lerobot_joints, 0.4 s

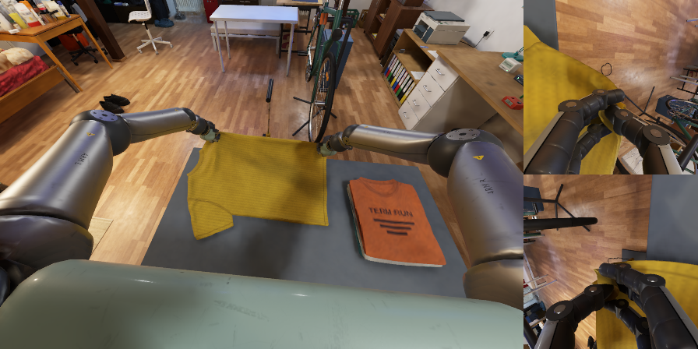R joints 82 26 -122 60 -25 -14 -52, 788 -249 62, 62 0 -79, -79 0 -62, 0, tips 0 -6 143, 23 -4 143, 0 11 148, -23 -7 144. L joints 81 28 -122 50 -23 -4 -58, 819 319 80, 62 0 -79, 79 -1 62, 0, tips 0 2 144, 23 6 142, 0 -15 149, -23 0 145. Torso joints 798. Base. Head 5 55. Camera 129 7 734, 57 5 -82, 9 -100 0
{"right_j1.pos": 81.7, "right_j2.pos": 26.0, "right_j3.pos": -122.4, "right_j4.pos": 60.0, "right_j5.pos": -24.9, "right_j6.pos": -14.2, "right_j7.pos": -51.8, "right_grip.pos": 0, "right_thumb_x.pos": 0.0, "right_thumb_y.pos": -5.7, "right_thumb_z.pos": 142.9, "right_index_x.pos": 23.0, "right_index_y.pos": -3.8, "right_index_z.pos": 142.9, "right_middle_x.pos": 0.0, "right_middle_y.pos": 11.0, "right_middle_z.pos": 147.8, "right_ring_x.pos": -23.0, "right_ring_y.pos": -6.5, "right_ring_z.pos": 143.5, "left_j1.pos": 81.3, "left_j2.pos": 27.8, "left_j3.pos": -121.9, "left_j4.pos": 49.8, "left_j5.pos": -23.3, "left_j6.pos": -4.3, "left_j7.pos": -58.1, "left_grip.pos": 0, "left_thumb_x.pos": 0.0, "left_thumb_y.pos": 1.6, "left_thumb_z.pos": 143.8, "left_index_x.pos": 23.0, "left_index_y.pos": 6.1, "left_index_z.pos": 142.3, "left_middle_x.pos": 0.0, "left_middle_y.pos": -14.9, "left_middle_z.pos": 148.6, "left_ring_x.pos": -23.0, "left_ring_y.pos": -0.1, "left_ring_z.pos": 144.8, "t1.pos": 798.4, "forward.pos": 0.0, "left.pos": 0.0, "turn_left.pos": 0.0, "pan.pos": 5.0, "tilt.pos": 54.9}

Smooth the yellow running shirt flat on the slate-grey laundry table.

{"right_j1.pos": 81.4, "right_j2.pos": 25.6, "right_j3.pos": -122.3, "right_j4.pos": 59.1, "right_j5.pos": -25.1, "right_j6.pos": -13.6, "right_j7.pos": -51.8, "right_grip.pos": 0, "right_thumb_x.pos": 0.0, "right_thumb_y.pos": 7.7, "right_thumb_z.pos": 134.8, "right_index_x.pos": 23.0, "right_index_y.pos": -5.5, "right_index_z.pos": 142.0, "right_middle_x.pos": 0.0, "right_middle_y.pos": -2.5, "right_middle_z.pos": 142.4, "right_ring_x.pos": -23.0, "right_ring_y.pos": -9.2, "right_ring_z.pos": 141.3, "left_j1.pos": 81.3, "left_j2.pos": 27.8, "left_j3.pos": -121.9, "left_j4.pos": 49.8, "left_j5.pos": -23.3, "left_j6.pos": -4.4, "left_j7.pos": -58.1, "left_grip.pos": 0, "left_thumb_x.pos": 0.0, "left_thumb_y.pos": -14.7, "left_thumb_z.pos": 134.1, "left_index_x.pos": 23.0, "left_index_y.pos": 6.4, "left_index_z.pos": 142.1, "left_middle_x.pos": 0.0, "left_middle_y.pos": 3.2, "left_middle_z.pos": 141.6, "left_ring_x.pos": -23.0, "left_ring_y.pos": 5.6, "left_ring_z.pos": 141.8, "t1.pos": 798.4, "forward.pos": 0.2, "left.pos": 0.0, "turn_left.pos": 0.0, "pan.pos": 5.0, "tilt.pos": 54.9}
